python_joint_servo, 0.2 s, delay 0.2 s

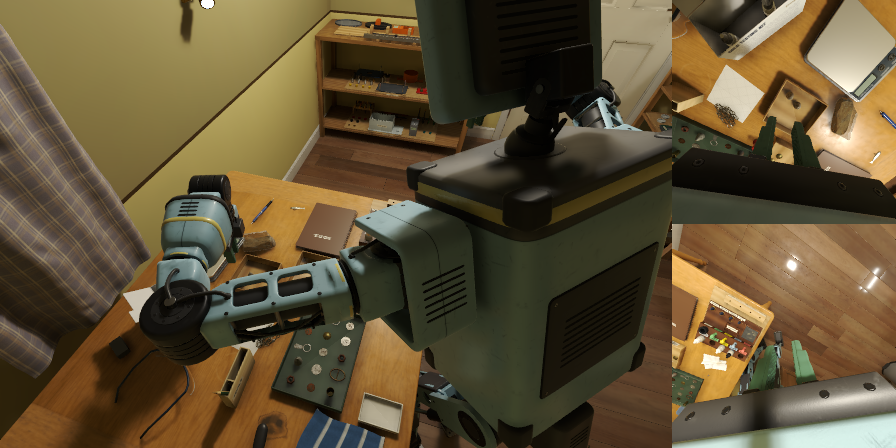R joints 110 51 -61 113 98 -115 62, 438 -265 334, 0 0 -100, 1 -100 0, 23. L joints 87 82 -66 106 85 -89 88, 421 483 164, 0 1 -100, 90 -44 -1, 23. Torso joints 432. Base. Camera -186 485 843, 62 -30 -72, -44 -90 0
right.servo_j([1.923, 0.898, -1.058, 1.967, 1.719, -2.013, 1.081])
right.gripper.move(0.023)
left.servo_j([1.517, 1.426, -1.156, 1.849, 1.491, -1.547, 1.529])
left.gripper.move(0.023)
torso.move(0.432)
base.move(0.000, 0.000, 0.000)

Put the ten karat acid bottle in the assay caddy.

right.servo_j([1.923, 0.898, -1.059, 1.966, 1.718, -2.014, 1.081])
left.servo_j([1.485, 1.460, -1.117, 1.518, 1.510, -1.527, 1.460])
